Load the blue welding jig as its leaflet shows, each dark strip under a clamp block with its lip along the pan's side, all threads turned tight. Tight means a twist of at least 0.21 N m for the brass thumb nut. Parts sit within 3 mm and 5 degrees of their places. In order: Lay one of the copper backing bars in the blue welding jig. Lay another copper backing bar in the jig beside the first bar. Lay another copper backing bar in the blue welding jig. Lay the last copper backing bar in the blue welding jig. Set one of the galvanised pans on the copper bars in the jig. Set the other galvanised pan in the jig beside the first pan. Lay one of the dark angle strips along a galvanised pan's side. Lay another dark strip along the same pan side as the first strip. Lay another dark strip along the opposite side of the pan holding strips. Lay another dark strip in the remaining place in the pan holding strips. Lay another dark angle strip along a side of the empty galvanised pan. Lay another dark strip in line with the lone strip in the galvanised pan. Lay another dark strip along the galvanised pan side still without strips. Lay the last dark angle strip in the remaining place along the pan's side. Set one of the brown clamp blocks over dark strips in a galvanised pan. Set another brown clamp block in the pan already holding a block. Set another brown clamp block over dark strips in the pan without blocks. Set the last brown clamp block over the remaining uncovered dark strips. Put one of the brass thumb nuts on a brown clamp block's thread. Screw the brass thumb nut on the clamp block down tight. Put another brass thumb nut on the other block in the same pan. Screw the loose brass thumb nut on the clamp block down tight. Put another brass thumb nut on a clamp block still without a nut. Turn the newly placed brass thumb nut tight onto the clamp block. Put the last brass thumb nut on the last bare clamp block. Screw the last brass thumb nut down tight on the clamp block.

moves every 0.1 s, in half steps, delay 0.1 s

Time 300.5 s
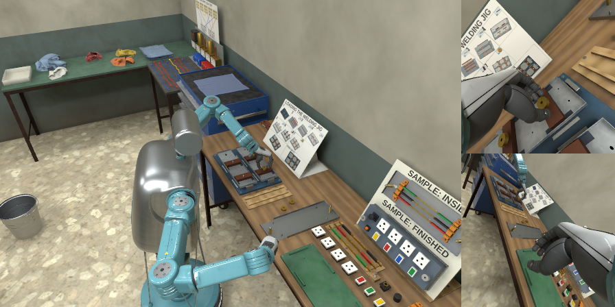C535 R523753444512597523542474587022t515529624i522565625m504565625e441729406 L533785617500600499415499448031t515477625i524431625m506431626e471714659

L500502500502388502500
L500502498502400502500e562506435
L498502498500422502500
L498500498500456502500
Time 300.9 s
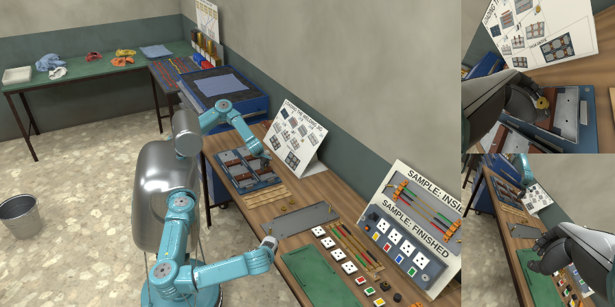C535 R523753444512597523542474587022t515529624i522565625m504565625e441729406 L533785617500600500474500403031t515477625i524431625m506431626e484715646

hold
hold
Lt500498500i500501500m500502500
Lt500494500i500505500m500506500
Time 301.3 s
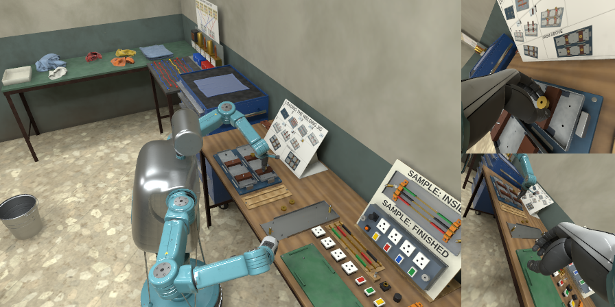C535 R523753444512597523542474587022t515529624i522565625m504565625e441729406 L533785617500600500486500401030t515476625i524431625m506431626e485716645

hold
Lt500495500i500505500m500506500
Lt499500500i500501500m500506500
Lt500492498i499505499m500504498
Lt502479493i499510497m500509495
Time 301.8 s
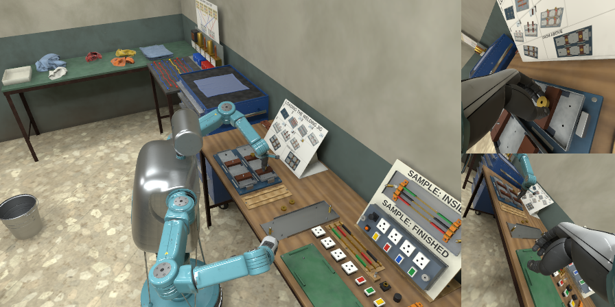C535 R523753444512597523542474587022t515529624i522565625m504565625e441729406 L533785617499600500486500401018t515470624i524436626m506438625e485716645

Lt503469488i498515495m499513493
L500500500t503476492i498512496m499511495
L502500502500534498500t503478492
L502500502500582500500t503477492e457486548
L500500502500612500500t503474490i498513495m500511495
L500500500500620500500t504471488i498515495m500513494e420498577
